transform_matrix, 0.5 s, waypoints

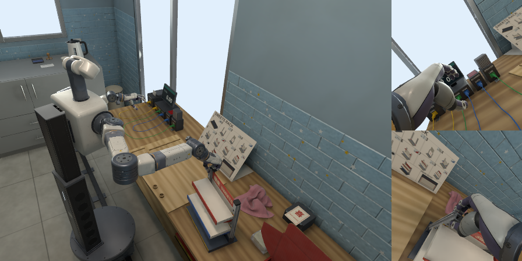R 347 -638 271, 4 -2 -100, 93 -35 4, 13, tips 16 32 123, 23 60 124, 5 59 124, -10 44 55, -22 42 51. L 587 243 192, 53 -31 -79, -73 32 -61, 70, tips 15 -5 125, 24 -89 126, 7 -89 125, -10 -40 66, -22 -39 60. Base. Camera -458 -1179 1176, 64 52 -57, 67 -74 6
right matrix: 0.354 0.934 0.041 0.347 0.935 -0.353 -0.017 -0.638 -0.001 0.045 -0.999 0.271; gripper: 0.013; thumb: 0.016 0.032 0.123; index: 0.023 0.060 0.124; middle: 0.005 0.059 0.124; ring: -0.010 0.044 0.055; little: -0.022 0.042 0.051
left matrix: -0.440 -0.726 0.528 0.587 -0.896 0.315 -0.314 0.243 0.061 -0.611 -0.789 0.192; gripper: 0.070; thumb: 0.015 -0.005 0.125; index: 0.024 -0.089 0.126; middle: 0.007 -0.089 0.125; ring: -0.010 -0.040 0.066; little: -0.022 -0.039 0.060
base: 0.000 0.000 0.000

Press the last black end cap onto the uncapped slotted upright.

right matrix: 0.354 0.935 0.037 0.349 0.935 -0.354 -0.009 -0.641 0.004 0.038 -0.999 0.269; gripper: 0.000; thumb: 0.022 0.077 0.097; index: 0.020 0.038 0.114; middle: 0.004 0.037 0.111; ring: -0.010 0.043 0.056
left matrix: -0.440 -0.727 0.526 0.588 -0.896 0.317 -0.311 0.240 0.059 -0.608 -0.791 0.191; thumb: 0.015 -0.004 0.125; little: -0.021 -0.039 0.060
